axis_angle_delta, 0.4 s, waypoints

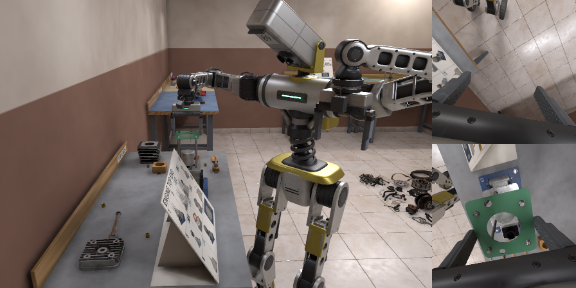R 236 -402 1047, 0 1 -100, 70 -71 0, 99. L 330 270 1183, 0 0 -100, 0 100 0, 110. Base. Camera 1117 573 1431, -70 -64 -32, -68 73 0

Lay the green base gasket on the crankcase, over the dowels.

right position: 0.0 0.0 -7.1; gripper: 9.0
left position: 0.0 0.0 0.0
base: 0.0 0.0 0.0
